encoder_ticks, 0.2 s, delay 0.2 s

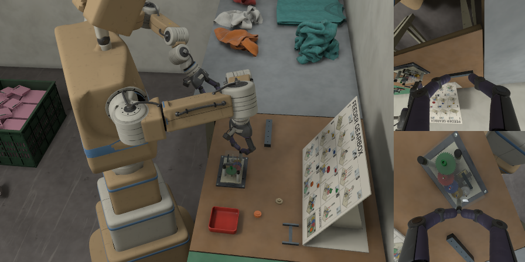R joints 94 10 -113 87 -68 4 51, 397 -130 57, 0 0 -100, -44 90 0, 5, tips 0 -12 131, 0 10 131. L joints 70 43 -87 122 -46 -36 13, 409 113 108, 46 -46 -76, 71 71 0, 35, tips 0 26 146, 0 -25 147. Torso joints 502. Base. Camera -66 -1200 1196, 21 72 -66, 94 -33 -7
3113,2156,766,3033,1279,2089,2628,5,0,-12,131,0,10,131,2845,2538,1057,3441,1519,1633,2197,35,0,26,146,0,-25,147,502,0,0,2048

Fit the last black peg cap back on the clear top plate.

3113,2156,765,3031,1280,2090,2627,12,0,-14,130,0,15,130,2845,2538,1057,3441,1519,1634,2197,34,0,26,146,0,-25,147,502,0,0,2048
